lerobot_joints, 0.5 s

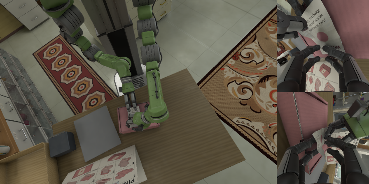R joints -37 -35 58 89 -21 -78 67, 542 -51 984, 88 -13 -45, 45 -6 89, 28, tips 18 -25 146, 18 19 146, -18 19 146, -18 -19 145. L joints -13 41 35 24 76 -118 -71, 628 -80 968, -11 -58 -81, 59 62 -52, 5, tips 19 6 142, 18 -15 147, -18 -15 147, -18 15 147. Torso joints 705. Base. Camera 794 14 1771, -39 0 -92, 30 94 -13
{"right_j1.pos": -36.7, "right_j2.pos": -34.9, "right_j3.pos": 58.4, "right_j4.pos": 89.5, "right_j5.pos": -21.5, "right_j6.pos": -78.2, "right_j7.pos": 67.5, "right_grip.pos": 22, "right_thumb_x.pos": 18.3, "right_thumb_y.pos": -24.9, "right_thumb_z.pos": 146.1, "right_index_x.pos": 18.4, "right_index_y.pos": 18.9, "right_index_z.pos": 146.1, "right_middle_x.pos": -18.4, "right_middle_y.pos": 19.0, "right_middle_z.pos": 146.2, "right_ring_x.pos": -18.4, "right_ring_y.pos": -19.0, "right_ring_z.pos": 145.3, "left_j1.pos": -13.0, "left_j2.pos": 41.1, "left_j3.pos": 34.6, "left_j4.pos": 23.8, "left_j5.pos": 76.2, "left_j6.pos": -118.3, "left_j7.pos": -70.5, "left_grip.pos": 4, "left_thumb_x.pos": 18.5, "left_thumb_y.pos": 6.0, "left_thumb_z.pos": 142.3, "left_index_x.pos": 18.4, "left_index_y.pos": -14.6, "left_index_z.pos": 146.6, "left_middle_x.pos": -18.4, "left_middle_y.pos": -14.8, "left_middle_z.pos": 146.6, "left_ring_x.pos": -18.4, "left_ring_y.pos": 15.0, "left_ring_z.pos": 146.7, "t1.pos": 704.6, "forward.pos": 0.0, "left.pos": 0.0, "turn_left.pos": 0.0}

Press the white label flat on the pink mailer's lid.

{"right_j1.pos": -37.0, "right_j2.pos": -35.2, "right_j3.pos": 58.3, "right_j4.pos": 89.6, "right_j5.pos": -21.4, "right_j6.pos": -78.4, "right_j7.pos": 67.7, "right_grip.pos": 5, "right_thumb_x.pos": 18.4, "right_thumb_y.pos": -14.3, "right_thumb_z.pos": 144.7, "right_index_x.pos": 18.4, "right_index_y.pos": 8.7, "right_index_z.pos": 144.1, "right_middle_x.pos": -18.4, "right_middle_y.pos": 8.8, "right_middle_z.pos": 144.3, "right_ring_x.pos": -18.4, "right_ring_y.pos": -9.7, "right_ring_z.pos": 144.1, "left_j1.pos": -13.1, "left_j2.pos": 40.9, "left_j3.pos": 33.7, "left_j4.pos": 24.0, "left_j5.pos": 75.7, "left_j6.pos": -117.5, "left_j7.pos": -71.3, "left_grip.pos": 27, "left_thumb_x.pos": 18.8, "left_thumb_y.pos": 36.2, "left_thumb_z.pos": 151.6, "left_index_x.pos": 18.4, "left_index_y.pos": -15.0, "left_index_z.pos": 146.7, "left_middle_x.pos": -18.4, "left_middle_y.pos": -15.2, "left_middle_z.pos": 146.7, "left_ring_x.pos": -18.4, "left_ring_y.pos": 15.4, "left_ring_z.pos": 146.9, "t1.pos": 703.9, "forward.pos": -0.1, "left.pos": 0.0, "turn_left.pos": 0.0}
